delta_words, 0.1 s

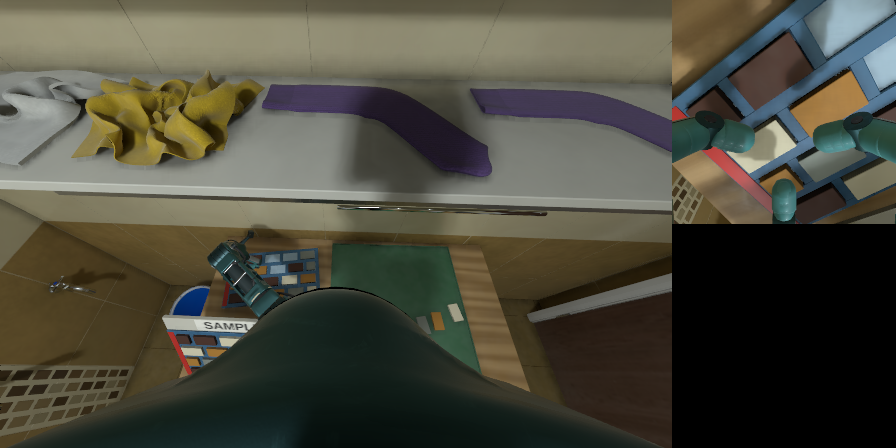R -348 813 324, 2 100 -1, 50 -1 -87, 46, tips 0 -32 136, 27 16 136, -27 16 136. Base. Head 0 57. Camera 861, 0 84 54, 100 0 0

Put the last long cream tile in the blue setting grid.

R right 23 up 5 away 11 tipnear 2 cw 8 tipright 1 close 1t500500500i500500500m500500500 B500500500 E501500
